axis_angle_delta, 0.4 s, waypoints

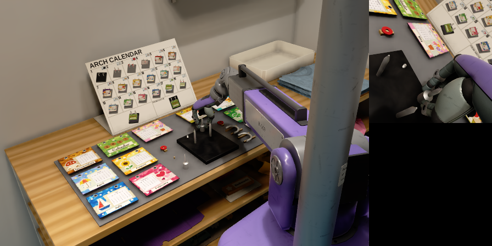R 691 -245 48, -2 0 -100, 90 43 -1, 10, tips 14 35 121, 23 61 122, 6 59 122, -8 28 67, -17 30 59. Base. Camera -244 536 785, 69 -51 -51, -63 -78 -6

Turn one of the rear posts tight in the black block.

position: 0.0 0.3 0.1; rotation: -0.02 -0.01 -1.00 47.7; gripper: 0.0; thumb: 0.3 1.5 -0.6; index: -0.1 -0.6 -0.1; middle: 0.0 -0.8 -0.3; ring: 0.0 0.0 -0.3; little: 0.0 0.1 -0.1
base: 0.0 0.0 0.0
